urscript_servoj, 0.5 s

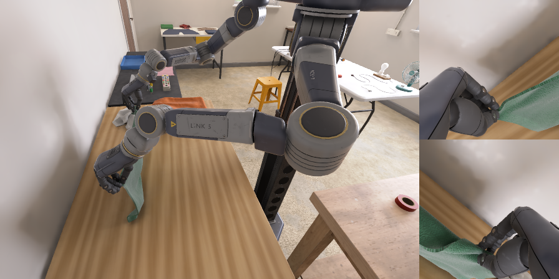R joints 45 51 -81 84 28 -59 35, 594 -178 1046, 6 1 -100, 99 9 6, 3, tips 15 33 125, 23 50 125, 5 51 126, -13 48 123, -28 49 109. L joints 57 72 -98 84 50 -45 36, 596 268 1075, 6 -1 -100, -99 10 -6, 0, tips 17 -40 123, 21 -50 126, 4 -46 125, -13 -47 122, -27 -49 109. Torso joints 791. Base. Camera 448 661 1507, -19 -76 -62, -98 22 4
servoj([0.7819, 0.8877, -1.4114, 1.4628, 0.4894, -1.0217, 0.6184]) # right
rq_move(248) # right
set_thumb([0.015, 0.033, 0.125]) # right
set_index([0.023, 0.050, 0.125]) # right
set_middle([0.005, 0.051, 0.126]) # right
set_ring([-0.013, 0.048, 0.123]) # right
set_little([-0.028, 0.049, 0.109]) # right
servoj([0.9923, 1.2523, -1.7128, 1.4678, 0.8694, -0.7770, 0.6229]) # left
rq_move(255) # left
set_thumb([0.017, -0.040, 0.123]) # left
set_index([0.021, -0.050, 0.126]) # left
set_middle([0.004, -0.046, 0.125]) # left
set_ring([-0.013, -0.047, 0.122]) # left
set_little([-0.027, -0.049, 0.109]) # left
set_torso([0.791])
set_base([0.000, 0.000, 0.0000])

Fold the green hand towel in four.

servoj([0.8838, 0.7701, -1.5017, 1.5345, 0.4053, -1.0344, 0.6244]) # right
rq_move(255) # right
set_thumb([0.018, 0.062, 0.113]) # right
set_index([0.019, 0.034, 0.119]) # right
set_middle([0.005, 0.042, 0.122]) # right
set_ring([-0.013, 0.046, 0.122]) # right
servoj([1.0982, 1.1733, -1.8008, 1.5585, 0.7732, -0.7899, 0.6519]) # left
set_thumb([0.018, -0.061, 0.114]) # left
set_index([0.019, -0.036, 0.119]) # left
set_middle([0.005, -0.040, 0.121]) # left
set_base([0.000, 0.000, 0.0003])
